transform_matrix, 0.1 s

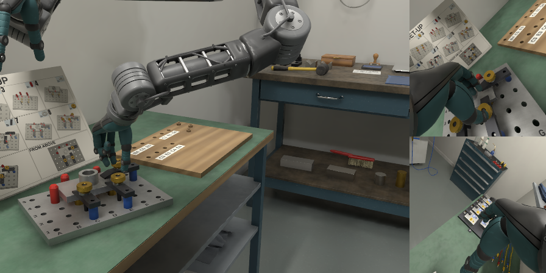R 635 -48 371, 0 0 -100, 100 0 0, 96, tips 15 -12 123, 21 106 124, 4 106 125, -13 107 122. L 405 2 106, 0 1 -100, 55 84 1, 42, tips 15 -18 124, 24 -75 125, 6 -76 125, -10 -40 66. Base. Camera 1220 391 471, -92 -21 -32, -22 97 1
right matrix: -0.001 1.000 0.001 0.635 1.000 0.001 0.000 -0.048 0.000 0.001 -1.000 0.371; gripper: 0.096; thumb: 0.015 -0.012 0.123; index: 0.021 0.106 0.124; middle: 0.004 0.106 0.125; ring: -0.013 0.107 0.122
left matrix: -0.837 0.547 0.004 0.405 0.547 0.837 0.008 0.002 0.001 0.009 -1.000 0.106; gripper: 0.042; thumb: 0.015 -0.018 0.124; index: 0.024 -0.075 0.125; middle: 0.006 -0.076 0.125; ring: -0.010 -0.040 0.066
base: 0.000 0.000 0.000

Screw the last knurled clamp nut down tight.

right matrix: -0.001 1.000 0.000 0.634 1.000 0.001 -0.001 -0.048 -0.001 0.000 -1.000 0.370
left matrix: -0.915 0.403 0.002 0.370 0.403 0.915 0.014 -0.013 0.004 0.013 -1.000 0.108
